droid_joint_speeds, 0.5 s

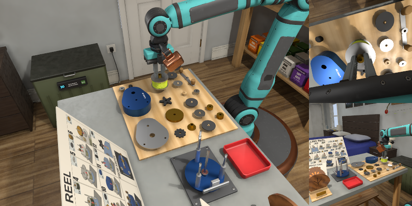R joints 9 -17 117 0 79 -99, 478 -68 939, 0 0 -100, -100 0 0, 17. Camera 750 708 1510, -22 -71 -66, -94 33 -4

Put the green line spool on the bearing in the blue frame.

[0.00, 0.00, -0.01, 0.00, 0.01, 0.00, 0.91]
